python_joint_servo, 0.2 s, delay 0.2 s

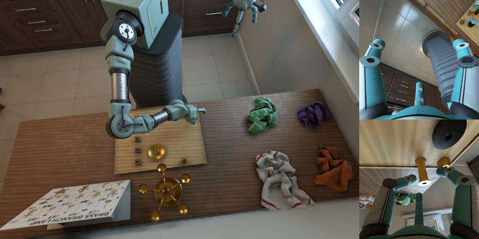R joints 47 68 -85 119 -142 43 136, 410 -252 66, 35 40 -85, -16 92 36, 57, tips 0 -15 147, 42 24 146, -39 22 147. L joints 110 29 -89 99 -112 121 -60, 471 112 426, 0 0 -100, 0 -100 0, 142, tips 0 82 147, 71 -41 147, -71 -41 147. Torso joints 494. Base. Camera 481 -685 1010, -15 36 -92, 94 34 -2
right.servo_j([0.819, 1.178, -1.485, 2.075, -2.471, 0.746, 2.368])
right.gripper.move(0.057)
right.move_thumb(0.000, -0.015, 0.147)
right.move_index(0.042, 0.024, 0.146)
right.move_middle(-0.039, 0.022, 0.147)
left.servo_j([1.927, 0.499, -1.549, 1.728, -1.956, 2.113, -1.038])
left.gripper.move(0.142)
left.move_thumb(0.000, 0.082, 0.147)
left.move_index(0.071, -0.041, 0.147)
left.move_middle(-0.071, -0.041, 0.147)
torso.move(0.494)
base.move(0.000, 0.000, 0.000)

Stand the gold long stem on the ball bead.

right.servo_j([0.809, 1.176, -1.481, 2.083, -2.492, 0.752, 2.382])
right.move_index(0.043, 0.025, 0.147)
right.move_middle(-0.039, 0.022, 0.146)
